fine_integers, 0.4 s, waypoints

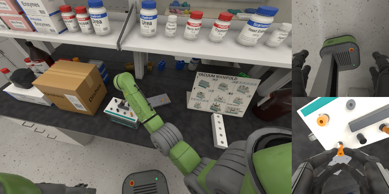R 539 -11 1080, 17 -19 -97, 77 63 1, 7, tips 18 -11 147, 18 12 147, -18 5 145, -18 -5 145. L 98 436 694, -7 -28 -96, 97 -26 0, 126, tips 18 74 147, 18 -74 147, -18 -74 147, -18 74 147. Base. Head -8 51. Camera 107 -8 1684, 62 -9 -78, -14 -99 0
53931,-1099,108024,12431,26134,-1488,714,1823,-1087,14671,1842,1227,14662,-1842,533,14531,-1842,-547,14532,9778,43631,69377,23307,17890,-3476,12610,1842,7398,14659,1842,-7405,14655,-1842,-7406,14654,-1842,7404,14655,0,0,0,-1407,8983

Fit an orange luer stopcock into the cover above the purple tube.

53952,-1192,107406,12431,26131,-1483,0,1881,914,13620,1642,-1625,13111,-1842,-1918,13081,-1842,1905,13081,9768,43629,69381,23312,17895,-3468,12610,1842,7402,14656,1842,-7410,14652,-1842,-7410,14652,-1842,7410,14652,18,17,0,-1407,8983
